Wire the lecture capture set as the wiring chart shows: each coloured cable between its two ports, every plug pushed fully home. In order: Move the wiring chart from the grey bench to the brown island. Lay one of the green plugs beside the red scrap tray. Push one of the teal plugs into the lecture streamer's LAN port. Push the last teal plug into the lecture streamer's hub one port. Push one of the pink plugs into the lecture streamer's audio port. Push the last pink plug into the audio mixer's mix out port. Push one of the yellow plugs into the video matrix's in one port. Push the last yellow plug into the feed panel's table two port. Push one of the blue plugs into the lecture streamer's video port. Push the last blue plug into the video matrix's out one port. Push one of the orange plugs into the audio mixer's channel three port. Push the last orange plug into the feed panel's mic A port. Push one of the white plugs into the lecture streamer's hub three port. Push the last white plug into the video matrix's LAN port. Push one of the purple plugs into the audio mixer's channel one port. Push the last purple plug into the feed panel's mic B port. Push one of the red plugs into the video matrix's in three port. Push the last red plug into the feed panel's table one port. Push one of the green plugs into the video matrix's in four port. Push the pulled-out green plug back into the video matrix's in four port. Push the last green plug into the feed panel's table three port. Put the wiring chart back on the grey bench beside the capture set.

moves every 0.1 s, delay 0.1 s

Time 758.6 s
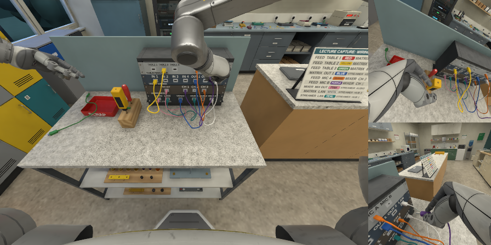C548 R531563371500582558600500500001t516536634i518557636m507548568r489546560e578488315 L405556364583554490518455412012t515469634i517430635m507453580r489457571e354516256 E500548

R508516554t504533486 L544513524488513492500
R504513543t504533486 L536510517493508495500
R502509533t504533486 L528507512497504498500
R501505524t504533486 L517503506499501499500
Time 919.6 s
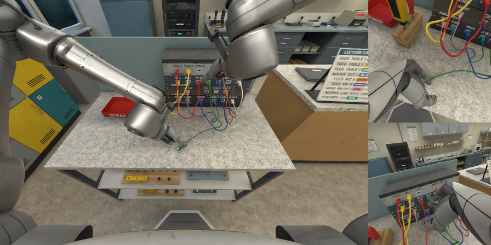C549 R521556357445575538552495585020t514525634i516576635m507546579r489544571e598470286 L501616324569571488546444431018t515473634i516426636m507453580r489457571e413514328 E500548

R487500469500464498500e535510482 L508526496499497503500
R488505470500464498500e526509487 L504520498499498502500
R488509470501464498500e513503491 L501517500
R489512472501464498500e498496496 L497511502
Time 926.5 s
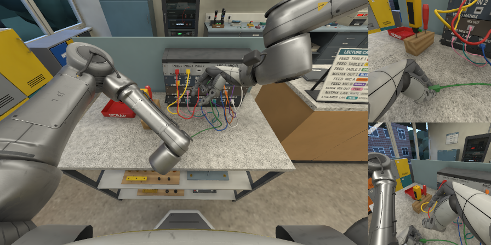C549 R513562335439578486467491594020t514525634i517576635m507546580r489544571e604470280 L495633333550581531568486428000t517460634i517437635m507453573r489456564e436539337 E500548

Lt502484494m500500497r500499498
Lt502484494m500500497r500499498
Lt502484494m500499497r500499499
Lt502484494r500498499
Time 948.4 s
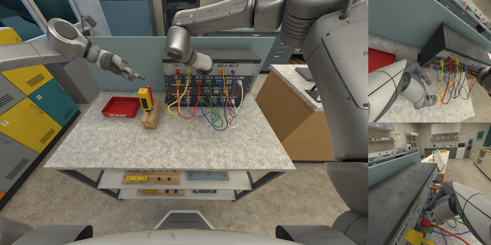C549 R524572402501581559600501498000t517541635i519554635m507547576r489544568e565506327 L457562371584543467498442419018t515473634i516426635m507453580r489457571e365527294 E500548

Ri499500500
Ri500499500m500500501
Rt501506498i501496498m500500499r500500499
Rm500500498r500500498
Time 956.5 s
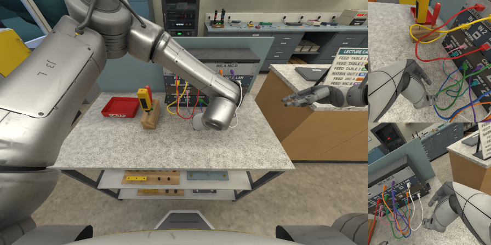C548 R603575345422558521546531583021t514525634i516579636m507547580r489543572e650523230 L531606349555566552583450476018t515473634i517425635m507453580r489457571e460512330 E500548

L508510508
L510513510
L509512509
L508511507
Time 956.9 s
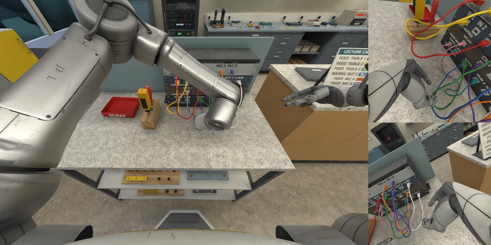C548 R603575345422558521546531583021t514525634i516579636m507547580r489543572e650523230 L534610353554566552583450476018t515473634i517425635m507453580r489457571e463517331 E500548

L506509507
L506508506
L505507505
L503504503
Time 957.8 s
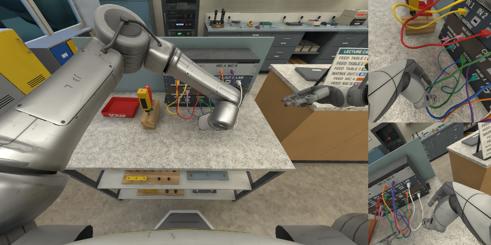C548 R603575345422558521546531583021t514525634i516579636m507547580r489543572e650523230 L538615357554566552583450476017t515473634i516426635m507453580r489457571e466521332 E500548

Lt501496500i500505500
Lt500496500i500505500
Li500505500
Lt501497500i501505500
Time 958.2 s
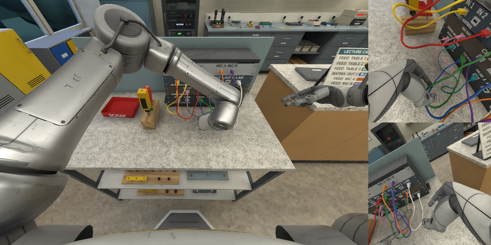C548 R603575345422558521546531583021t514525634i516579636m507547580r489543572e650523230 L538615357554566552583450476009t516467634i517432636m507453580r489457571e466521332 E500548

Lt501497500i501505500
Lt501496500i501505500
Li500505500
Lt500496500i500505500
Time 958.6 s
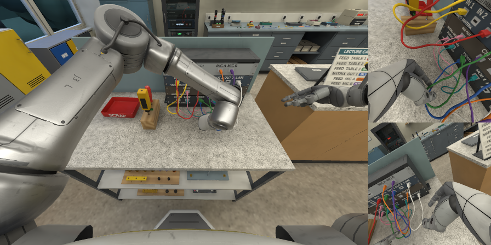C548 R603575345422558521546531583021t514525634i516579636m507547580r489543572e650523230 L538615357554566552583450476002t516463634i518438636m507453580r489457571e466521332 E500548

Lt500496500i500505500
Li501505499
Lt501496500i501506498
Lt501496500i501505498
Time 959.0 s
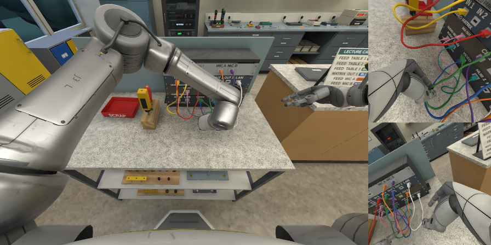C548 R603575345422558521546531583021t514525634i516579636m507547580r489543572e650523230 L538615357554566552583450476000t517459634i518445635m507453580r489457571e466521332 E500548

Li500503499
Lt501495500i500502500
Lt501494500
Lt501494500i501504499
Lt501493500i500501500
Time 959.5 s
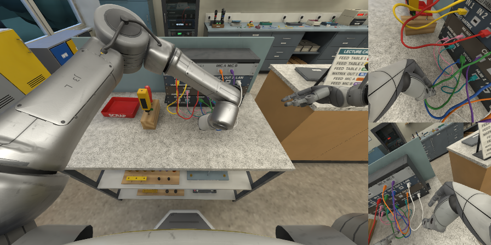C548 R603575345422558521546531583021t514525634i516579636m507547580r489543572e650523230 L538615357554566552583450476000t517457635i518444636m507453580r489457571e466521332 E500548

Lt501493497i501506498r500500499
Lt502488495i502512496m500500497r500500497
Lt502485494i503515494
Lt502484495m500500496r500500497
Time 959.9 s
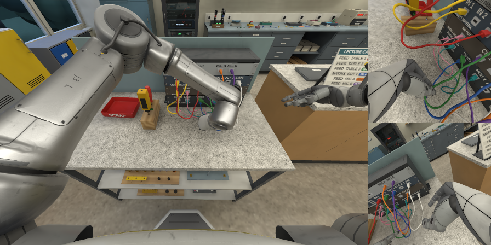C548 R603575345422558521546531583021t514525634i516579636m507547580r489543572e650523230 L538615357554566552583450476000t517456635i518446635m507453578r489456569e466521332 E500548

Lt502485495i502513495m500500497r500500497
Lt502485495m500500497r500500497
Lt502486495m500500497r500500497
Lt502486495m500500497r500499497
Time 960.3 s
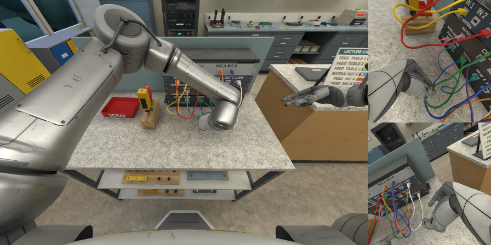C548 R603575345422558521546531583021t514525634i516579636m507547580r489543572e650523230 L538615357554566552583450476000t518455635i520444636m507453575r489456566e466521332 E500548

Lt502485495m500500497r500499497
L499498498t502485495m500500497r500499497
L497494495t502485495m500500497e502494498
L496488492t502485495m500499497r500499498
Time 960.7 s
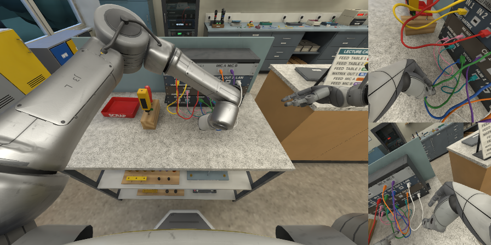C548 R603575345422558521546531583021t514525634i516579636m507547580r489543572e650523230 L538615356554566552583450476000t518455635i520444636m507453571r489455562e466521332 E500548

L495484489t502485495
L494484488t502485495m500499499r500498499
L494482489t502485495
L493482489t502485495
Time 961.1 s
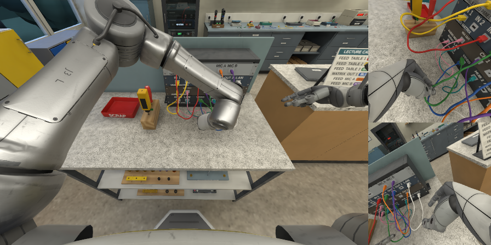C548 R603575345422558521546531583021t514525634i516579636m507547580r489543572e650523230 L536609352555566552583450476000t518455635i520444636m507452568r489454560e464514330 E500548

L493482489t502485495
L493482489t502485495
L493483489t502485495
L493484489t502486495
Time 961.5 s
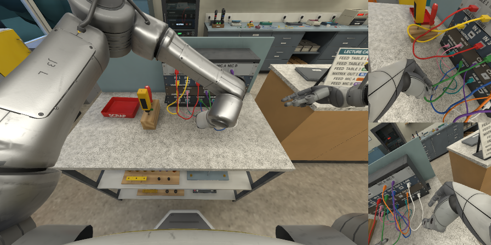C549 R603575345422558521546531583021t514525634i516579636m507547580r489543572e650523229 L534602349555566552583450476000t518455635i520444636m507452568r489453560e462510329 E500548

L494485489t502486495
L494486490t502486495
L494486494t502486495
L494488496t502486495
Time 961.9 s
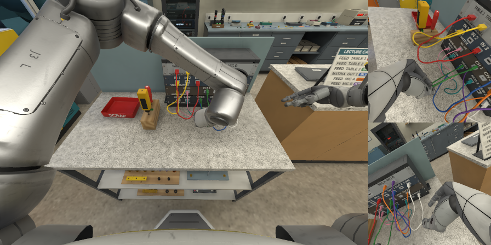C548 R603575345422558521546531583021t514525634i516579636m507547580r489543572e650523229 L532596346555566552583450476000t518455635i520444636m507452568r489453560e459506328 E500548

L496493497t502485495
L498497498t502485495
Lt502485495
Lt502485495
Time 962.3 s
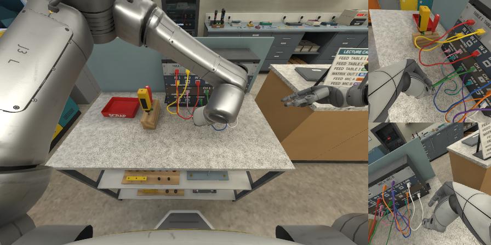C548 R603575345422558521546531583021t514525634i516579636m507547580r489543572e650523230 L530593345555566552583450476000t518455635i520444636m507452568r489453560e458503327 E500548

L499498499t502486495
L499491499t502486495
L499484499t502485495
L498479499t502485495
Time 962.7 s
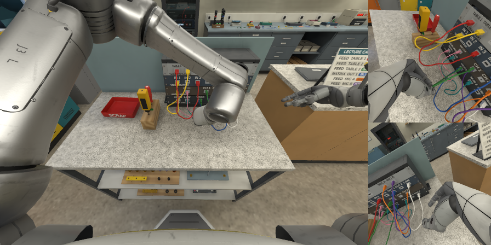C548 R603575345422558521546531583021t514525634i516579636m507547580r489543572e650523230 L530592345554566552583450476000t518455635i520444636m507452568r489453560e457503327 E500548

L498477499t502486495
L499474499t502486495
L499472498t502486495
L499471499t502485495e494484491
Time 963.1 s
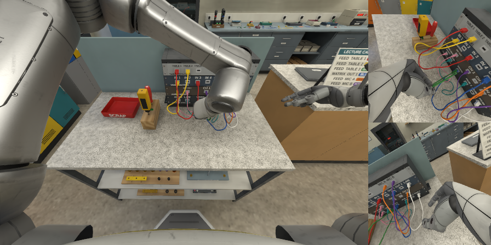C548 R603575345422558521546531583021t514525634i516579636m507547580r489543572e650523230 L530583345555566551583450476000t518455635i520444636m507452568r489453560e454498325 E500548

L499470499t502485495
L499470498t502486495
L498470499t502486495
L498470499t502486495
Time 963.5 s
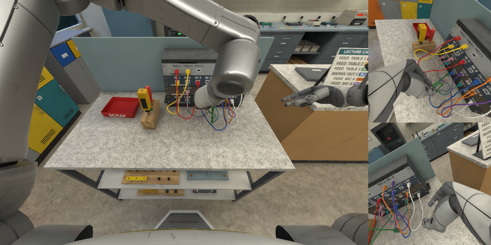C548 R603575345422558521546531583021t514525634i516579636m507547580r489543572e650523230 L530571345554566551583450476000t518455635i520444636m507452568r489453560e450491321 E500548

L499471499t502486495
L499473498t502485495
L499474498t502486495
L499476498t502486495
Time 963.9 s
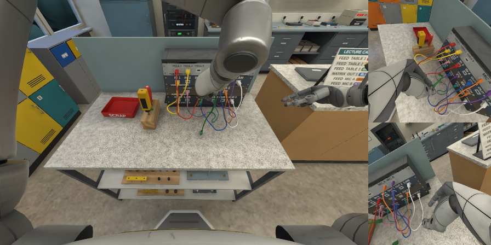C548 R603575346422558521546531583021t514525634i516579636m507547580r489543572e650523230 L530559345554566551583450476000t518455635i520444636m507452568r489453560e447486318 E500548

L499479498t502486495
L498481498t502486495
L498481498t502486495
L499483498t502486495
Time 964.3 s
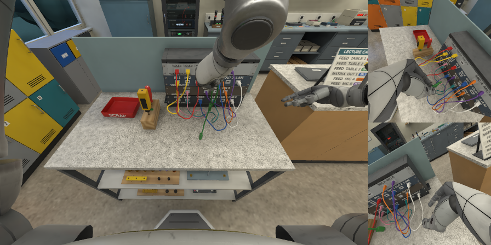C548 R603575346422558521546531583021t514525634i516579636m507547580r489543572e650523230 L530549344554566551583450476000t518455635i520444636m507452568r489453560e444482315 E500548

L499485497t502486495
L499491498t502486495
Lt502486495
L499499499t502486495
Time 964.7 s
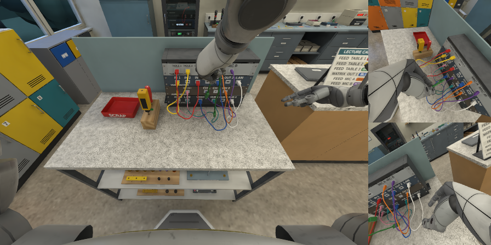C548 R603575346422558521546531583021t514525634i516579636m507547580r489543572e650523230 L530545344554566551583450476000t518455635i520444636m507452568r489453560e444481314 E500548

Lt502486495
Lt502486495
Lt502486495
Lt502486495
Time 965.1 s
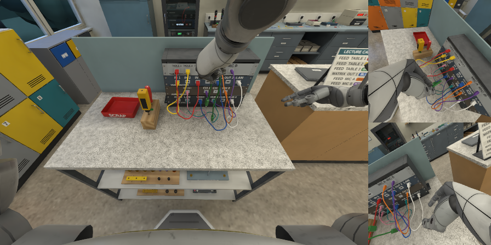C548 R603575346422558521546531583021t514525634i516579636m507547580r489543572e650523230 L530545344554566552583450476000t518455635i520444636m507452568r489453560e444481314 E500548

Lt502486495
Lt502486495
Lt502486495
Lt502486495
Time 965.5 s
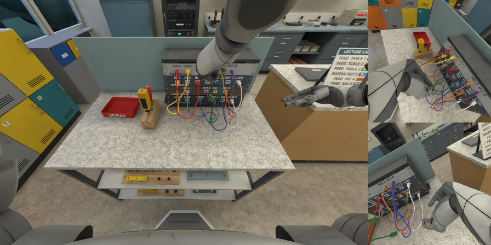C548 R603575346422558521546531583021t514525634i516579636m507547580r489543572e650523230 L530545344554566552583450476000t518455635i520444636m507452568r489453560e444481314 E500548

Lt502486495
Lt502486495
Lt502486495
Lt502486495
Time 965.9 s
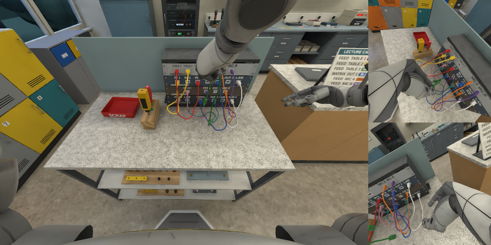C548 R603575346422558521546531583021t514525634i516579636m507547580r489543572e650523230 L530545344554566552583450476000t518455635i520444636m507452568r489453560e444481314 E500548

Lt502486495
Lt502486495
Lt502486495
Lt502486495
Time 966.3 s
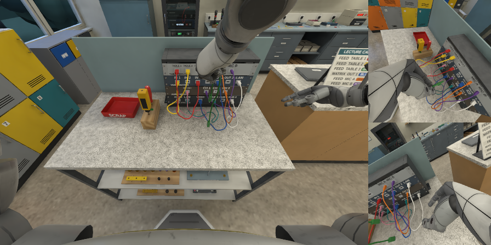C548 R603575346422558521546531583021t514525634i516579636m507547580r489543572e650523230 L530545344554566552583450476000t518455635i520444636m507452568r489453560e444481314 E500548

Lt502486495
Lt502486495
Lt502486495
Lt502486495
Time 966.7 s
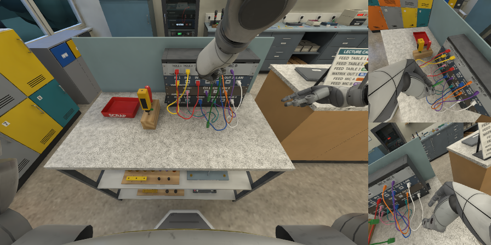C548 R603575346422558521546531583021t514525634i516579636m507547580r489543572e650523230 L530545344554566552583450476000t518455635i520444636m507452568r489453560e444481314 E500548

Lt502486495
Lt502486495
Lt502486495
Lt502486495
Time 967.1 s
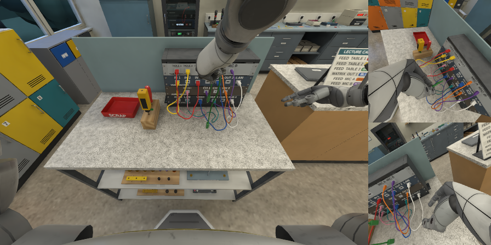C548 R603575346422558521546531583021t514525634i516579636m507547580r489543572e650523230 L530545344554566552583450476000t518455635i520444636m507452568r489453560e444481314 E500548

Lt502486495
Lt502486495
Lt502486495
Lt502486495
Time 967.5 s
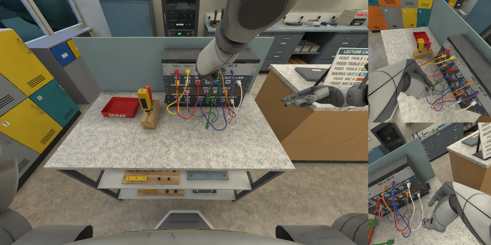C548 R603575346422558521546531583021t514525634i516579636m507547580r489543572e650523230 L530545344554566552583450476000t518455635i520444636m507452568r489453560e444481314 E500548

Lt502486495
Lt502486495
Lt502486495
L498498498t502486495
L496496492t502486495
L494494486499499501500t502486495
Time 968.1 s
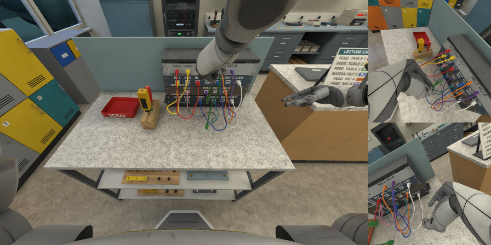C548 R603575346422558521546531583021t514525634i516579636m507547580r489543572e650523230 L530544344554566552583450476000t518455635i520444636m507452568r489453560e444481313 E500548

L491493480498499502500t502486495e500491492
L488493478498500503500t502486495
L483493479498500503500t502486495
L478495480498499503500t502486495
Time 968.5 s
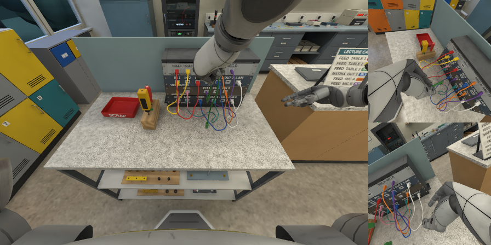C548 R603575345422558521546531583021t514525634i516579636m507547580r489543572e650523230 L527542337553568551585452477000t518455635i520444636m507452568r489453560e442477310 E500548

L473494478497499503500t502485495
L469493475497499504500t502485495
L465492472496499505500t502486495
L461492472496499506500t502486495
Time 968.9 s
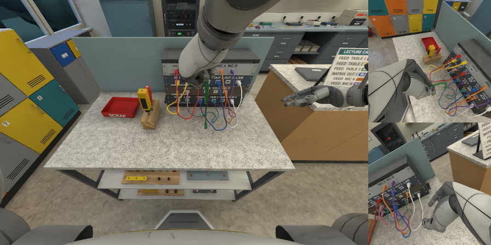C548 R603575346422558521546531583021t514525634i516579636m507547580r489543572e650523230 L516540328549572549587455480000t518455635i520444636m507452568r489453560e435474307 E500548

L456493475496499506500t502486495
L451495480495499506500t502486495e462499487
L446498485495499506500t502486495e457503487
L444499489495498506500t502486495e454508487
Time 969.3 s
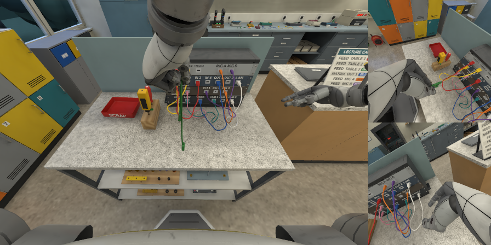C548 R603575346422558521546531583021t514525634i516579636m507547580r489543572e650523230 L498538319543578545590461483000t518455635i520444636m507452568r489453560e420473302 E500548

L443501492495498506500t502486495e453512486
R499499499 L444502495495498506500t502486495e452515484
L444503497495498506500t502486495e452517483
L443505499494498506500t502486495e453520481
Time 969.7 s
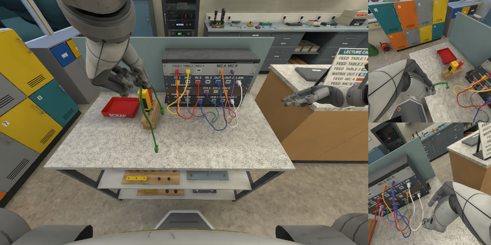C548 R603575346422558521546531583021t514525634i516579636m507547580r489543572e651523230 L476538315536584541593467487000t518455635i520444636m507452568r489453560e400477296 E500548

L443507501494498506500t502486495e455522479
L444508502495498506500t502486495
L447509502496497505500t502486495
L451510502496497505500t502486495
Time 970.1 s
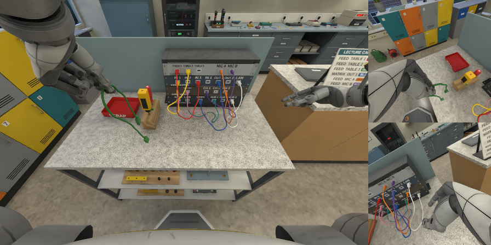C548 R603575346422558521546531583021t514525634i516579636m507547580r489543572e651523230 L453541316529589535596473491000t518455635i520444636m507452568r489453560e381486286 E500548

L454510502496498505500t502486495
L458510502496498505500t502486495
L464510502496498504500t502486495
L470508502497498503500t502486495e486511482
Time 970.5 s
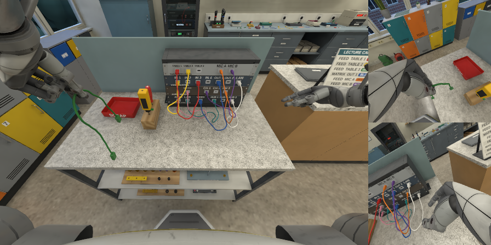C548 R603575346422558521546531583021t514525634i516579636m507547580r489543572e651523230 L432546317522593530598479496000t518455635i520444636m507452568r489453560e366498275 E500548

L475507501498499503500t502486495
L480506500499499502500t502486495
L483506500499499502500t502486495
L486505501499499502500t502486495
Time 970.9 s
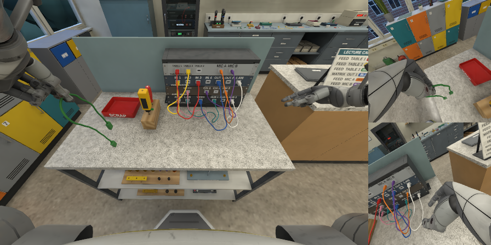C548 R603575346422558521546531583021t514525634i516579636m507547580r489543572e651523230 L423549318519594527598481497000t518455635i520444636m507452568r489453560e362501270 E500548

L491503500t502486495
Lt502486495
Lt502486495
Lt502486495
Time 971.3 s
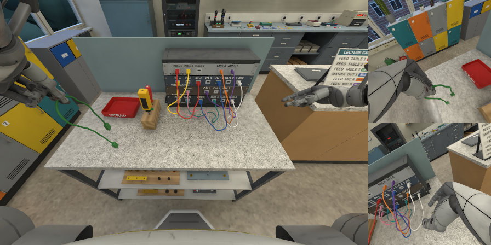C548 R603575346422558521546531583021t514525634i516579636m507547580r489543572e651523230 L419551318517595526598483498000t518455635i520444636m507452568r489453560e361502268 E500548

Lt502486495
Lt502486495
Lt502486495
Lt502486495
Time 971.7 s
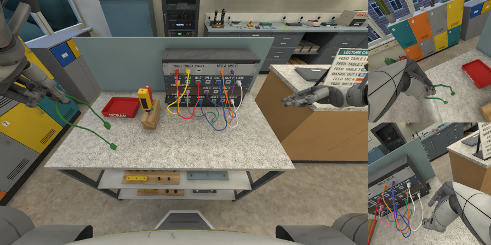C548 R603575346422558521546531583021t514525634i516579636m507547580r489543572e651523230 L419551319517595526599483499000t518455635i520444636m507452568r489453560e361502268 E500548

Lt502486495
Lt502486495
Lt502486495
Lt502486495
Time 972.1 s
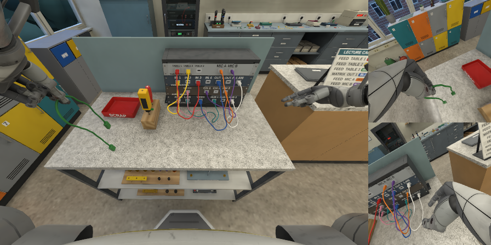C548 R603575346422558521546531583021t514525634i516579636m507547580r489543572e651523230 L419551319517595526599483499000t518455635i520444636m507452568r489453560e361502268 E500548

Lt502486495
Lt502486495
Lt502486495
Lt502486495
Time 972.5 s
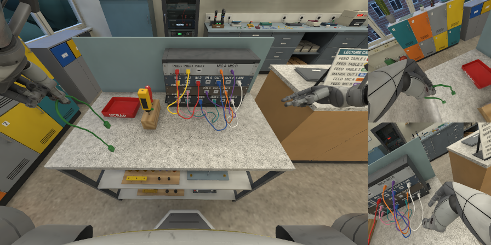C548 R603575346422558521546531583021t514525634i516579636m507547580r489543572e651523230 L419551319517595526599483499000t518455635i520444636m507452568r489453560e361502268 E500548

Lt502486495
Lt502486495
Lt502486495
Lt502486495
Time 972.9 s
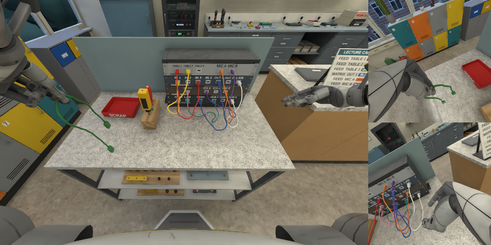C548 R603575346422558521546531583021t514525634i516579636m507547580r489543572e651523230 L419551319517595526599483499000t518455635i520444636m507452568r489453560e361502268 E500548

Lt502486495
Lt502486495
Lt502486495
Lt502486495
Lt502486495
